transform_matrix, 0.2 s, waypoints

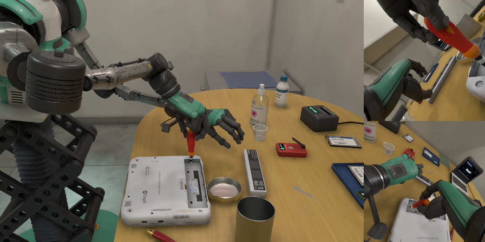R 490 -167 124, -1 0 -100, 98 -22 -1, 14, tips 20 32 124, 24 59 125, 9 62 124, -10 43 56, -22 42 51. L 618 -116 70, 68 -27 -69, -45 59 -67, 44, tips 15 -17 124, 23 -76 125, 6 -76 125, -10 -40 66, -22 -39 59. Camera 439 -1012 574, 2 90 -43, 100 -3 0
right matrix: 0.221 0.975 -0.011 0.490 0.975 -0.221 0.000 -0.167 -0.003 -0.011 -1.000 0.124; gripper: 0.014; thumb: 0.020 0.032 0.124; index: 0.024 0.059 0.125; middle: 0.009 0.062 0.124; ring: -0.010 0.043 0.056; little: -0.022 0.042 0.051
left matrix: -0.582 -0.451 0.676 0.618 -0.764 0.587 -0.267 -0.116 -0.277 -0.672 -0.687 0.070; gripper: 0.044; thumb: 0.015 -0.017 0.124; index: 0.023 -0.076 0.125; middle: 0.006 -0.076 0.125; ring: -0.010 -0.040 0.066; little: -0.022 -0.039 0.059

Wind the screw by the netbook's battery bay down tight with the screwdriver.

right matrix: 0.879 0.476 -0.012 0.492 0.476 -0.880 -0.009 -0.168 -0.015 0.002 -1.000 0.122; gripper: 0.000; thumb: 0.020 0.057 0.113; index: 0.022 0.052 0.123; middle: 0.005 0.045 0.115; ring: -0.010 0.043 0.055; little: -0.021 0.041 0.051
left matrix: -0.588 -0.451 0.671 0.617 -0.758 0.597 -0.263 -0.116 -0.282 -0.664 -0.693 0.070; little: -0.021 -0.039 0.060
